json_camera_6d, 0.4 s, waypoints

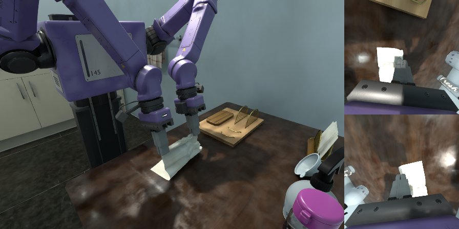R -26 103 510, 22 95 23, -65 -3 76, 2. L 79 58 605, 22 95 23, 65 3 -76, 2. Base. Camera 419, -1 -89 -45
{"right": {"position": [-0.026, 0.103, 0.510], "rotation": [-0.731, 0.314, -0.606, -0.646, -0.032, 0.763], "gripper": 0.002}, "left": {"position": [0.079, 0.058, 0.605], "rotation": [0.731, -0.316, 0.605, 0.645, 0.032, -0.763], "gripper": 0.002}, "base": [0.000, 0.000, 0.000]}

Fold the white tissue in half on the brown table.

{"right": {"position": [-0.026, 0.102, 0.510], "rotation": [-0.731, 0.314, -0.605, -0.645, -0.030, 0.764], "gripper": 0.002}, "left": {"position": [0.078, 0.058, 0.605], "rotation": [0.731, -0.317, 0.605, 0.645, 0.031, -0.764], "gripper": 0.002}, "base": [0.000, 0.000, 0.000]}
